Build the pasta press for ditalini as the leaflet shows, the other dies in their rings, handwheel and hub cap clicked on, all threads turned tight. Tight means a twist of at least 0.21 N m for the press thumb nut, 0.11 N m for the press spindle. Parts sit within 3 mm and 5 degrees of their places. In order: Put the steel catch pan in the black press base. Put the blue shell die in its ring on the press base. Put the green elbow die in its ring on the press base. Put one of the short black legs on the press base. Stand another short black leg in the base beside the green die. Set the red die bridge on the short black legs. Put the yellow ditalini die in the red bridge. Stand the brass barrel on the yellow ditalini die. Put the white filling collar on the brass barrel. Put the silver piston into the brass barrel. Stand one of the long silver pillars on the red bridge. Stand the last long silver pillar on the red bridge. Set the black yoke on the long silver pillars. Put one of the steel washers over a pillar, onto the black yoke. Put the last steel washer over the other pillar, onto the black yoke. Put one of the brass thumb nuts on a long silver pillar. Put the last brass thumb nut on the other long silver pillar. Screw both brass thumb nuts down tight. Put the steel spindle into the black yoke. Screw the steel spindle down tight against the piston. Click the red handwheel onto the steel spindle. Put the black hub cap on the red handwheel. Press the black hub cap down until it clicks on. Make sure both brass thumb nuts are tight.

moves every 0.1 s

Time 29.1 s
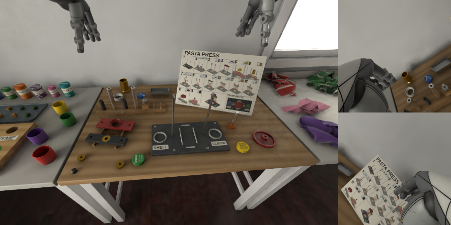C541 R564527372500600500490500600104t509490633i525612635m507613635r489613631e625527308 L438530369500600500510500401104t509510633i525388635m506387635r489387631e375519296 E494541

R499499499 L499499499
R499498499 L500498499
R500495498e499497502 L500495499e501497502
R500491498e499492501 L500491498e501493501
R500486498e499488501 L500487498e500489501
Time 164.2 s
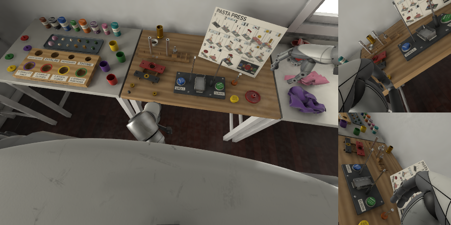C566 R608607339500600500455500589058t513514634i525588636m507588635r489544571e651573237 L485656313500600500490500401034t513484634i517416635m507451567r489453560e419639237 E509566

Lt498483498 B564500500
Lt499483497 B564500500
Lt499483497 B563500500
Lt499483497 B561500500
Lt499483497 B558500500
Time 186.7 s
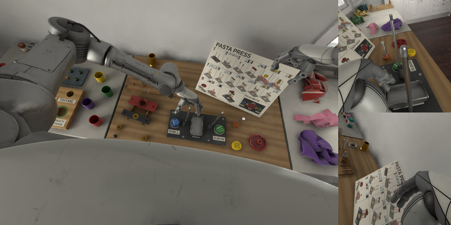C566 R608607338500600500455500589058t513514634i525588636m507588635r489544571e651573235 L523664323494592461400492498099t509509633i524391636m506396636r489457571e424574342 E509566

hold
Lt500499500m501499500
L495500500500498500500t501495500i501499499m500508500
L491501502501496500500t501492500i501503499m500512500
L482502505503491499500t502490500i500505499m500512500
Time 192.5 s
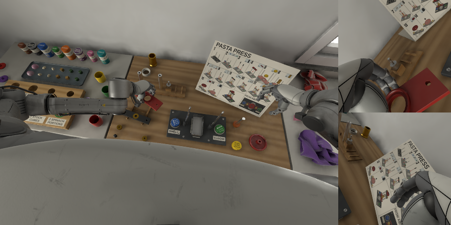C566 R604637318500600500471500596059t512513634i525588636m507589635r489544571e641591211 L471665347499600501435500424052t513483634i526415635m507415635r489453560e374593300 E509566

R497547469500505500500 L522471492499520499500t503463490
R491545467500505500500 L523471492500520500500t503463490
R486543466500505499500 L524471492500520500500t503463490
R483542466500506499500e459528464 L523471491499520499500t503463490
R482541466500506500500e455526464 L522471492499520500500t503463490
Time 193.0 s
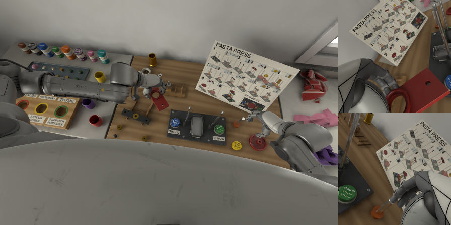C566 R599661301500600500481500598059t512513634i525588636m507589635r489544571e624605191 L484651343500600500412500453052t513483634i526415635m507415635r489453560e377580314 E509566

R482539467500506500500e455521467 L522472492500520500500t503463490
R483537469500505499500 L522474492500520500500t503463490
R487528477500504499500 L520476491499520499500t503463490
R492518485500503500500 L519477491499520499500t503463490
R496508492 L519479491500520500500t503463490e522464526
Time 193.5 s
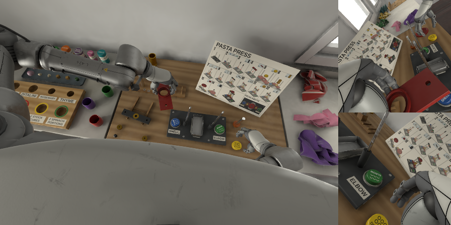C566 R592678287500600500489500599059t512513634i525588636m507589635r489544571e605612177 L495638339500600500401500488052t513483634i526415635m507415635r489453560e386564328 E509566

L519481491500520500500t503463490
L518483490500520500500t503463490
L517485489500520500500t503463490
L517487489499520500500t503463490
L517489489499520500500t503463490
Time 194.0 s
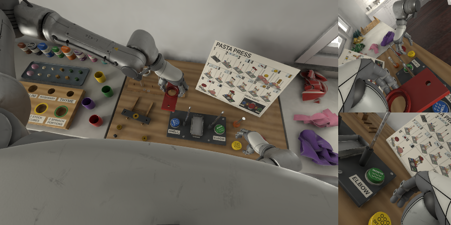C566 R591679287500600500489500599059t512513634i525588636m507589635r489544571e604612176 L504630334500600500403500525052t513483634i526415635m507415635r489453560e399546339 E509566

L518491488500520500500t503463490
L518493488500519500500t503463490
L518493488500520500500t503463490
L517493488500520500500t503463490
L516494487500520500500t503463490
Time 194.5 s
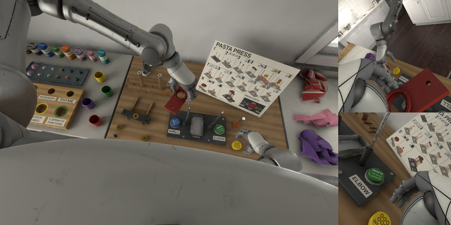C566 R591679287500600500489500599059t512513634i525588636m507589635r489544571e604612176 L513627328500600500419500559052t513483634i526415635m507415635r489453560e415539346 E509566

L516494487500520500500t503463490
L517494488500519500500t503463490
L517494488500519500500t503463490
L517494488500520500500t503463490e531506505
L516494488500520500500t503463490e532504504
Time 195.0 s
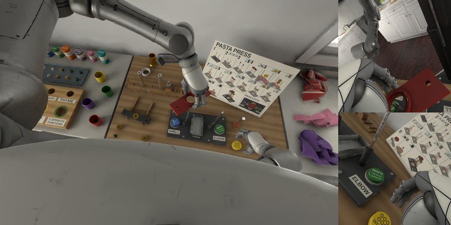C566 R591679286500600500490500599059t512513634i525588636m507589635r489544571e604612176 L523625322500600500446500584052t513483634i526415635m507415635r489453560e431542349 E509566

L516494488500519500500t503463490e532503503
L516495487500519500500t502463490
L516496488500519500500t502463490
L515498490500520500500t502463490
L514503492500520500500t502463490
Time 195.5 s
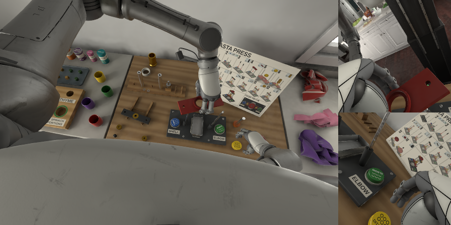C566 R591678287500600500489500599059t512513634i525588636m507589635r489544571e604612176 L532622316500600500480500598052t513483634i526415635m507415635r489453560e448545350 E509566

L513506494500519500500t502463490
L512509496501519500500t502463490e533507495
L511510497501517500500t502463490
L508508497500513500500t502463490
L504505498500508500500t502463490
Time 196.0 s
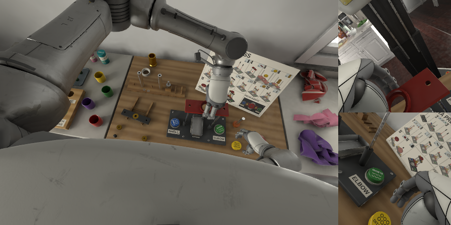C566 R591679287500600500489500599059t512513634i525588636m507589635r489544571e603612176 L538628314500600499512501599052t513483634i526415635m507415635r489453560e463550347 E509566

L500501499501504500500t502463490
Lt502463490
L498499499t502463490
Lt502463490
Lt502463490
Lt502463490
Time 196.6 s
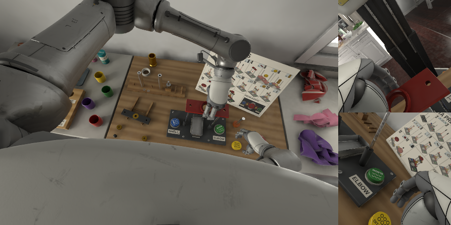C566 R591679287500600500489500599059t512513634i525588636m507589635r489544571e603612176 L539629314500600500515500599052t513483634i526415635m507415635r489453560e465551347 E509566

L499498499t502463490
Lt502463490
R498499499 Lt502463490
Lt502463490
Lt502463490
Lt502463490
L499500499t502463490
L499502499t502463490
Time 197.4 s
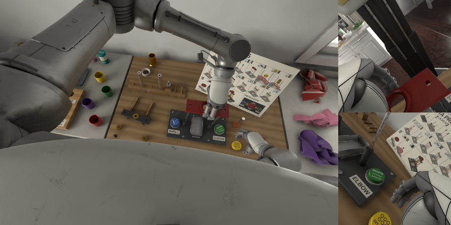C566 R591679287500600500489500599059t512513634i525588636m507589635r489544571e603612176 L539629314500600500515500599052t513483634i526415635m507415635r489453560e465551347 E509566

L499504499499500500500t502463490
L499506499t502463490
L499506499t502463490
L499504499t502463490
Lt502463490
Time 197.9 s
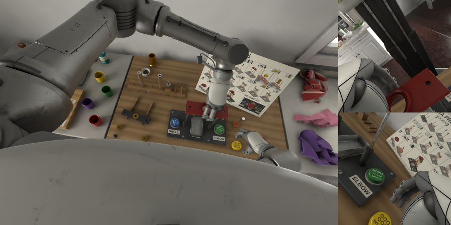C566 R591679286500600500489500599059t512513634i525588636m507589635r489544571e603612176 L539632314500600499515501599052t513483634i526415635m507415635r489453560e466554346 E509566

L499499499t502463490
Lt502463490
Lt502463490
Lt502463490
L498499499t502463490
L498500499t502463490
L499502499t502463490
L499504499t502463490
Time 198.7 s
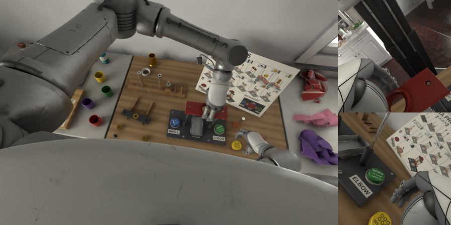C566 R591679287500600500489500599059t512513634i525588636m507589635r489544571e603612176 L539634314500600499515501599052t513483634i526415635m507415635r489453560e466554346 E509566

L499505498t502463490
L499503498t502463490
L498501499t502463490m500518496
Lt502463490
Lt502463490
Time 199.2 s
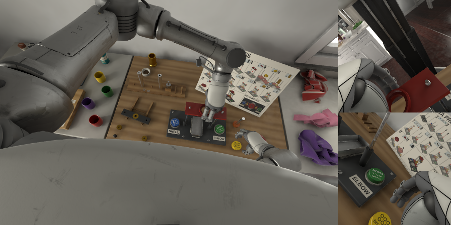C566 R591679286500600500489500599059t512513634i525588636m507589635r489544571e603612176 L539635314500600499515501599052t513483634i526415635m508415636r489453560e466556346 E509566

L499498498t502463490m499518495
Lt502463490
Lt502463490
L499499499t502463490
L499504499t502463490
L498510498t502463490e505505498
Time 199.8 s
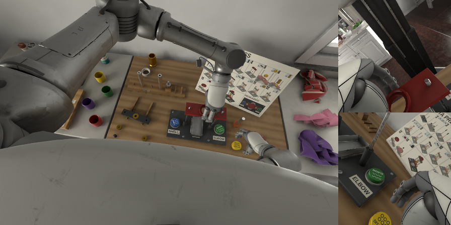C566 R591679286500600500489500599059t512513634i525588636m507589635r489544571e603612176 L539637314500600499515501599052t513483634i526416635m507415636r489453560e466556346 E509566

L498520498t502463490e505510497
L498529499t502463490e506519495
L498535499t502463490e506522494
L499536498t502463490
L499537498t502463490
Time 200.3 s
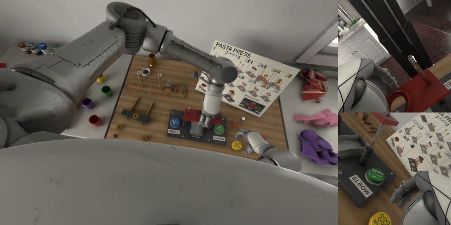C566 R591679286500600500489500599059t512513634i525588636m507589635r489544571e603612176 L539654314500600499515501599052t513484634i526416635m507416635r489453560e468565343 E509566

L498536498t502463490
L498536498t502463490
L499533498t502463490e508522489
L499525498t502463490e507515491
L498517498t502463490e505510494
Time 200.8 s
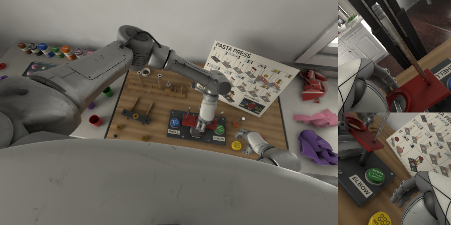C566 R591679286500600500490500599059t512513634i525588636m507589635r489544571e603612176 L539671314500600499515501599052t513484634i526416635m507416635r489453560e471577338 E509566

L498510498t502463490
R499498499 L498505499t502463490
Lt502463490
Lt502463490
Lt502463490
Lt502463490
L499500498t502471494i498513498m499513497
Lt500490499i499505500m500505499
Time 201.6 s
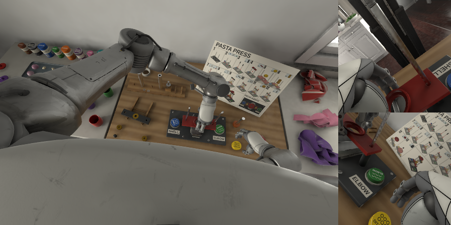C566 R591679286500600500489500599059t512513634i525588636m507589635r489544571e603612176 L539673314500600499515501599052t513484634i525416635m507416635r489453560e472579337 E509566

L499499499t500501500i500499500m500499500
L499499499
Li500499500m500499500
Lt500500499i500499500m500499500
Lt500502500i500497500m500497500
Lt499506500i500494500m500494500r500502503
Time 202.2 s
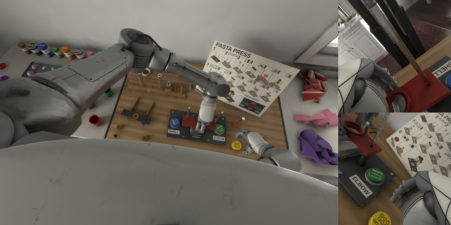C566 R591679287500600500489500599059t512513634i525588636m507589635r489544571e603612176 L539673314500600499515501599059t512488634i526412636m507412636r489453560e472579337 E509566

Lt499507500i500493500m500493500r500503507
Lt499503500i500496500m500496500r500503507
R499501499 L499498499r500501506
R499505499 L499492499t500499500r500501504
R498511500 L498487499t500499500r500500503
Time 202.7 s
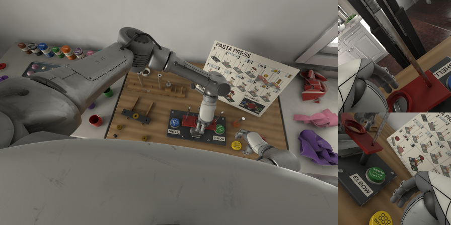C566 R591680287500600500489500599059t512513634i525588636m507589635r489544571e603613177 L539671314500600499515501599069t512492634i526407636m507407636r489457570e472579338 E509566

R498518500 L498485500t500499500r500500502
R498521500 L499487500
R498517499 L499492499r500500501
R499512499t500503500i500498500m500498500
R499507499t501505500i500495500m500495500 L499499499
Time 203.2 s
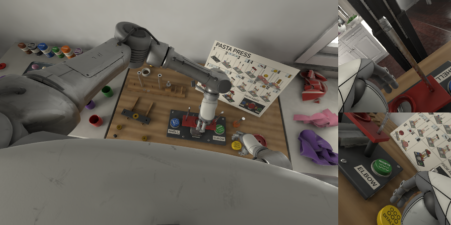C566 R591690287500600500489500599057t513514634i525587636m507588635r489544571e600616178 L539667314500600499515501599068t512491634i526407636m507407636r489456571e470576340 E509566

R499503499
Rt501505500i500495500m500495500
Ri500495500m500495500
Rt501503500i500494500m500495500
Rt500503500i500494500m500495500
